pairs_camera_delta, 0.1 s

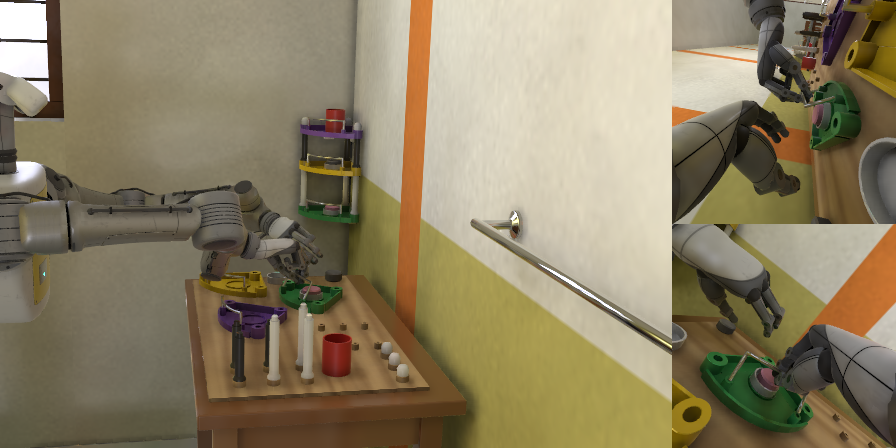R -93 135 2095, 44 82 36, 82 -53 21, 0, tips 18 48 134, 26 57 136, 7 54 134, -11 46 60. L -59 90 2207, 78 63 -2, -15 21 97, 64, tips 12 -11 134, 26 -91 136, 7 -90 136, -11 -43 72. Base. Camera 663, 3 -98 -22

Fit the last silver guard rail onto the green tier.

R: position x=+0 y=+0 z=+0 rotation rx=-0.1 ry=+0.7 rz=+0.2 thumb thumb_x=+1 thumb_y=+13 thumb_z=-5 index index_x=-3 index_y=-8 index_z=-3 middle middle_x=+0 middle_y=-4 middle_z=-2 ring ring_x=+0 ring_y=+0 ring_z=+0 | L: position x=+0 y=+0 z=+0 grip=+1 thumb thumb_x=+0 thumb_y=+1 thumb_z=+0 index index_x=+0 index_y=+0 index_z=+0 middle middle_x=+0 middle_y=+0 middle_z=+0 ring ring_x=+0 ring_y=+0 ring_z=+0 | base forward=+0 left=+0 turn_left=+0.0
